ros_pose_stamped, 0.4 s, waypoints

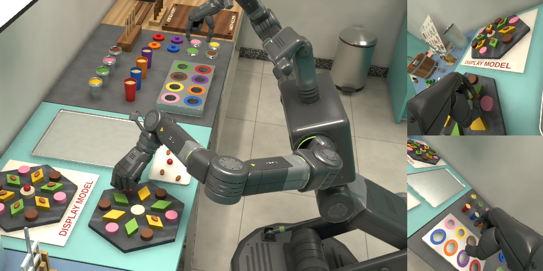R 440 -363 266, -1 0 -100, 100 -1 -1, 32, tips 15 14 124, 15 79 126, 6 44 74, -10 40 66, -21 39 59. L 638 188 48, -1 0 -100, -76 -65 1, 2, tips 17 -34 106, 19 -57 108, 6 -43 68, -10 -40 61, -22 -40 56. Base. Camera 515 1382 1139, -6 -80 -60, -100 2 7
right_pose: {position: {x: 0.4399, y: -0.3633, z: 0.2657}, orientation: {x: -0.710, y: -0.705, z: 0.001, w: 0.003}}
right_gripper: {position: 0.0321}
right_thumb: {thumb_x: 0.0146, thumb_y: 0.0143, thumb_z: 0.1243}
right_index: {index_x: 0.0150, index_y: 0.0789, index_z: 0.1257}
right_middle: {middle_x: 0.0061, middle_y: 0.0438, middle_z: 0.0738}
right_ring: {ring_x: -0.0102, ring_y: 0.0399, ring_z: 0.0661}
right_little: {little_x: -0.0211, little_y: 0.0393, little_z: 0.0593}
left_pose: {position: {x: 0.6383, y: 0.1882, z: 0.0482}, orientation: {x: 0.908, y: -0.419, z: -0.003, w: 0.002}}
left_gripper: {position: 0.0018}
left_thumb: {thumb_x: 0.0174, thumb_y: -0.0336, thumb_z: 0.1064}
left_index: {index_x: 0.0187, index_y: -0.0575, index_z: 0.1080}
left_middle: {middle_x: 0.0063, middle_y: -0.0435, middle_z: 0.0684}
left_ring: {ring_x: -0.0095, ring_y: -0.0405, ring_z: 0.0613}
left_little: {little_x: -0.0217, little_y: -0.0402, little_z: 0.0556}
base: {forward: 0.0000, left: 0.0000, turn_left: 0.000}

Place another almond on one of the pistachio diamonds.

right_pose: {position: {x: 0.4398, y: -0.3635, z: 0.2659}, orientation: {x: -0.710, y: -0.705, z: 0.001, w: 0.003}}
right_gripper: {position: 0.0320}
right_thumb: {thumb_x: 0.0148, thumb_y: 0.0140, thumb_z: 0.1243}
right_index: {index_x: 0.0150, index_y: 0.0788, index_z: 0.1257}
right_middle: {middle_x: 0.0058, middle_y: 0.0439, middle_z: 0.0735}
right_ring: {ring_x: -0.0103, ring_y: 0.0399, ring_z: 0.0661}
right_little: {little_x: -0.0216, little_y: 0.0391, little_z: 0.0596}
left_pose: {position: {x: 0.6547, y: 0.2163, z: 0.0335}, orientation: {x: 0.918, y: -0.396, z: -0.002, w: 0.001}}
left_gripper: {position: 0.0004}
left_thumb: {thumb_x: 0.0176, thumb_y: -0.0348, thumb_z: 0.1057}
left_index: {index_x: 0.0190, index_y: -0.0553, index_z: 0.1071}
left_middle: {middle_x: 0.0062, middle_y: -0.0435, middle_z: 0.0688}
left_ring: {ring_x: -0.0096, ring_y: -0.0403, ring_z: 0.0620}
left_little: {little_x: -0.0215, little_y: -0.0403, little_z: 0.0555}
base: {forward: 0.0001, left: 0.0001, turn_left: 0.000}
